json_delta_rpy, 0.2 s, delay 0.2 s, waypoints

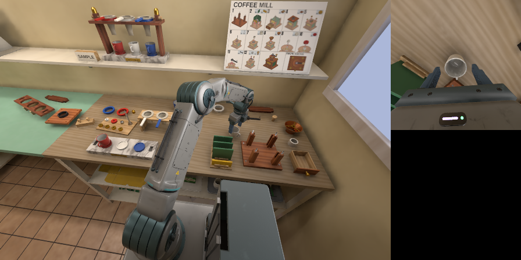R -226 -563 926, 0 0 -100, -66 -75 0, 76. Base. Head -83 46. Camera -67 69 1533, 8 -69 -72, -99 -12 0

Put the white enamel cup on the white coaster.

{"arm": {"position": {"x": 0.0, "y": 0.0, "z": -22.0}, "rotation": {"roll": 0.0, "pitch": 0.0, "yaw": 0.3}}, "base": {"forward": -0.6, "left": 0.0, "turn_left": 0.0}, "head": {"pan": 0.7, "tilt": -0.2}}
